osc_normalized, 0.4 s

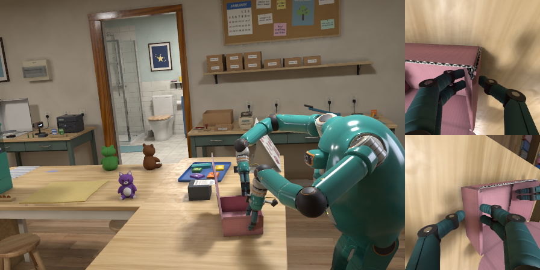R 446 -126 78, 0 52 -85, -2 85 52, 26, tips 0 -22 145, 12 21 147, -12 21 147. L 445 127 41, 26 -15 -95, 2 99 -15, 20, tips 0 18 144, 12 -21 146, -12 -18 146. Base. Camera 523 1587 732, 6 -98 -21, -100 -4 -8

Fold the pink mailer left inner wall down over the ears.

[0.000, 0.000, 0.000, 0.000, 0.000, 0.000, 0.82, 0.000, 0.000, 0.000, 0.000, 0.000, 0.000, 0.000, 0.000, 0.000, -0.005, 0.021, 0.000, -0.211, -0.005, -0.056, 0.96, 0.000, -0.026, -0.009, 0.000, 0.024, -0.011, 0.000, 0.031, -0.015, 0.000, 0.000, 0.000]
